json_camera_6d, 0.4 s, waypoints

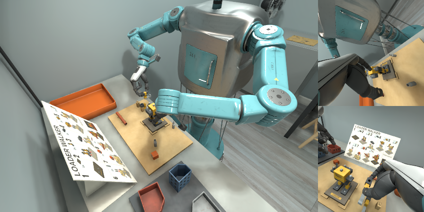R -85 -69 837, 28 90 33, -80 41 -43, 15, tips 15 26 124, 15 68 125, 7 44 64. L -5 39 667, -43 54 72, -38 62 -69, 42, tips 15 -7 124, 15 -85 125, 7 -43 74. Base. Camera 1465, -4 -74 -67
{"right": {"position": [-0.085, -0.069, 0.837], "rotation": [0.523, 0.144, -0.840, -0.803, 0.412, -0.430], "gripper": 0.015, "thumb": [0.015, 0.026, 0.124], "index": [0.015, 0.068, 0.125], "middle": [0.007, 0.044, 0.064]}, "left": {"position": [-0.005, 0.039, 0.667], "rotation": [0.820, 0.569, 0.064, -0.377, 0.620, -0.688], "gripper": 0.042, "thumb": [0.015, -0.007, 0.124], "index": [0.015, -0.085, 0.125], "middle": [0.007, -0.043, 0.074]}, "base": [0.000, 0.000, 0.000]}

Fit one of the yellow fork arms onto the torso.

{"right": {"position": [-0.047, -0.049, 0.789], "rotation": [0.515, 0.146, -0.845, -0.803, 0.427, -0.416], "gripper": 0.001, "thumb": [0.016, 0.040, 0.120], "index": [0.017, 0.055, 0.121], "middle": [0.007, 0.045, 0.063]}, "left": {"position": [0.017, 0.089, 0.626], "rotation": [0.887, 0.365, 0.283, -0.036, 0.665, -0.746], "gripper": 0.042, "thumb": [0.015, -0.008, 0.124], "index": [0.015, -0.085, 0.125], "middle": [0.007, -0.043, 0.074]}, "base": [0.000, 0.000, 0.000]}
